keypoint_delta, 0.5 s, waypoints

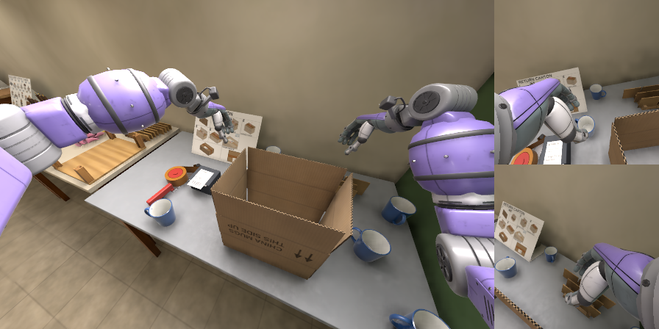R 316 301 437, -34 94 5, 18 1 98, 48, tips 15 15 125, 21 78 126, 4 78 126, -13 79 122. L -68 301 501, 33 94 -6, -17 0 -99, 50, tips 15 -15 124, 21 -79 125, 4 -79 125, -13 -80 121. Base. Head 7 41. Camera 1435, 0 66 75, 100 0 0

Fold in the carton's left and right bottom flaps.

R485498373480501474524500550t500479500i500522500m500521500r500521499 L497499439475499453518499526t500520500i500479500m500480500r500479500 B500500500
